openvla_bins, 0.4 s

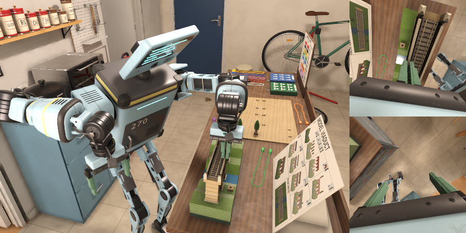R -206 210 829, 5 87 48, -74 36 -57, 110. L 190 142 954, 5 88 48, -94 -12 31, 5. Base. Camera 788, -5 -88 -48

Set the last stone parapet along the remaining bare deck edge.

128 128 128 128 128 128 255 128 131 130 128 128 128 0 128 128 128
